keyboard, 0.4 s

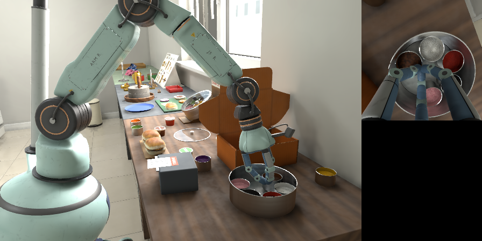R 217 396 676, 24 95 -20, -71 3 -70, 0, tips 0 -9 146, 6 3 146, -6 3 146. Base. Camera 444, -2 30 95, 100 5 0

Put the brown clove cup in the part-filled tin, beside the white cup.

> d1 f3 z3 middle -1 1 1
